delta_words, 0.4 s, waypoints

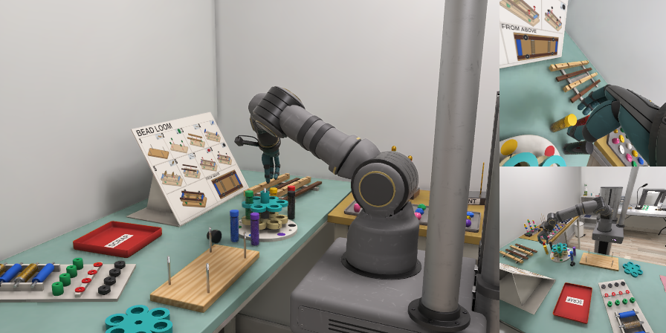R 58 376 1429, -1 100 0, 34 0 94, 33, tips 12 17 104, 18 62 105, 3 62 105. Base. Camera 501, 0 23 97, 100 1 0

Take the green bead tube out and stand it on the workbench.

R left 52 up 13 near 91 ccw 27 tipright 1 open 2t500500500i500501500m500500500 B500500500
